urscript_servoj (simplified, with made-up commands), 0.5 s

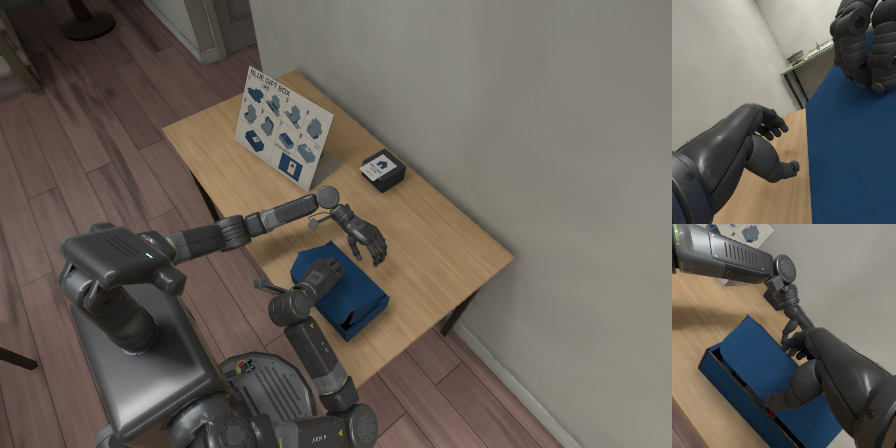R joints 45 17 -58 131 11 -95 47, 400 24 142, 25 11 -96, 87 41 27, 76, tips 15 0 124, 21 91 126, 4 90 125, -13 91 122, -27 93 108. L joints 50 16 -31 66 88 -70 -53, 567 24 81, -4 -47 -88, -31 85 -44, 50, tips 15 -14 124, 21 -79 125, 4 -79 125, -12 -80 122, -28 -82 110. Torso joints 265. Base. Camera 170 -376 1091, 33 46 -83, 81 -59 -1
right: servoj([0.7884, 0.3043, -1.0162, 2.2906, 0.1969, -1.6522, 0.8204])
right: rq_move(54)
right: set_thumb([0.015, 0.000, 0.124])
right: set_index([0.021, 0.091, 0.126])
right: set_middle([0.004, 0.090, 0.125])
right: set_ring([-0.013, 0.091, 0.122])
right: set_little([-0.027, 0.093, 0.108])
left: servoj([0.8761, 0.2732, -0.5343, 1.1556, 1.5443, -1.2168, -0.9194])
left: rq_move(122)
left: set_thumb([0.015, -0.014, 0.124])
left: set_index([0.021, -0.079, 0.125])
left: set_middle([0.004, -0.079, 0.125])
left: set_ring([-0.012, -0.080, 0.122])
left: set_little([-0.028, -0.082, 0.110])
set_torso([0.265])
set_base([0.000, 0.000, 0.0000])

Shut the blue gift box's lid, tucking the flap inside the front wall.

right: servoj([0.7801, 0.3173, -1.0113, 2.2112, 0.1929, -1.5567, 0.7987])
right: rq_move(95)
right: set_thumb([0.015, 0.006, 0.125])
right: set_index([0.022, 0.090, 0.126])
right: set_middle([0.004, 0.091, 0.125])
right: set_little([-0.027, 0.092, 0.108])
left: servoj([0.8112, 0.2727, -0.5556, 1.2571, 1.5022, -1.1713, -0.8661])
left: set_little([-0.028, -0.082, 0.109])
set_base([0.000, 0.000, -0.0001])
